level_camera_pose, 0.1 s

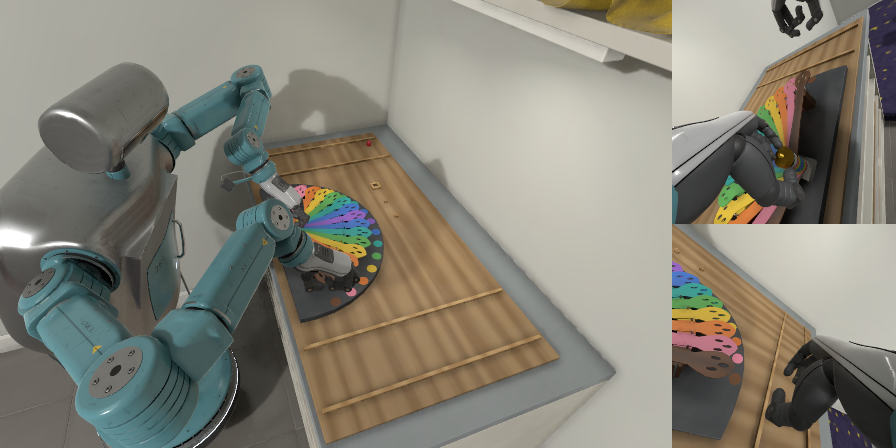R -6 596 464, 0 100 -1, 100 0 6, 13, tips 17 27 107, 17 67 108, 6 43 74. L -116 646 713, 0 100 0, -94 0 35, 20, tips 17 -23 106, 17 -72 107, 6 -44 74. Base. Camera 719, 1 67 74, 100 -1 0
R499649366500600499600500506013t500500500i500500500m500500500 L471662428500600500406500535020t500500500i500500500m500500500 B500500500

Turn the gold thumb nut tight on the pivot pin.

L471662428500600500401500488019t500499500i500501500
